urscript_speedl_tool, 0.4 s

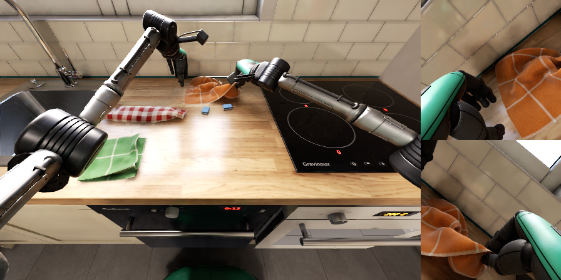R 103 299 580, -13 86 49, -19 -51 84, 0, tips 13 39 125, 20 48 125, 3 47 125, -13 47 121, -28 49 109. L -104 284 583, 0 100 6, -4 6 -100, 35, tips 15 -22 124, 21 -72 125, 4 -72 125, -13 -72 122, -28 -75 109. Base. Head 0 39. Camera 523, 0 73 68, 100 0 0

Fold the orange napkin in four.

speedl(in_tool([-0.004, 0.000, -0.005, 0.01, 0.04, -0.14]), a=5) # right
rq_move(254) # right
set_thumb([0.000, 0.000, 0.000]) # right
set_index([0.000, 0.000, 0.000]) # right
set_middle([0.000, 0.000, 0.000]) # right
set_ring([0.000, 0.000, 0.000]) # right
set_little([0.000, 0.000, 0.000]) # right
speedl(in_tool([0.020, -0.009, 0.010, -0.01, 0.00, -0.05]), a=5) # left
rq_move(160) # left
set_thumb([0.000, 0.000, 0.000]) # left
set_index([0.000, 0.000, 0.000]) # left
set_middle([0.000, 0.000, 0.000]) # left
set_ring([0.000, 0.000, 0.000]) # left
set_little([0.000, 0.000, 0.000]) # left
set_base([0.000, 0.000, 0.000])
set_head([0.00, 0.00])
